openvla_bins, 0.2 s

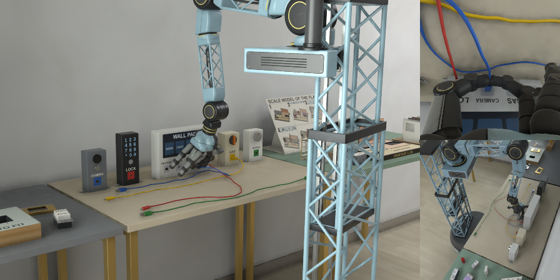R -57 119 2488, -29 86 41, -72 8 -69, 0, tips 0 -12 156, 30 116 164, 0 7 158, -30 116 164. Base. Camera 638, 1 -98 -20

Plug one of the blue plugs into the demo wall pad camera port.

124 127 132 128 128 128 0 128 128 128 128 124 130 128 128 129 128 124 130 128 128 128
